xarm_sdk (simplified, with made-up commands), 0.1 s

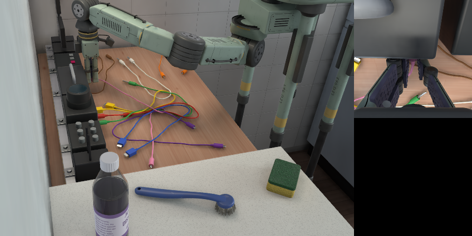R 776 -88 57, 0 0 -100, 1 -100 0, 12. Base. Camera 931 1130 714, -31 -77 -56, -94 33 7
arm.set_servo_cartesian([775.8, -88.4, 57.1, -179.8, 0.2, 0.4])
arm.set_gripper_position(87)
base.move(0.0, 0.0, 0.0)

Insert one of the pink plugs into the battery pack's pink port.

arm.set_servo_cartesian([771.8, -85.4, 63.1, -179.8, 0.3, 0.5])
arm.set_gripper_position(335)
base.move(0.1, 0.0, 0.0)
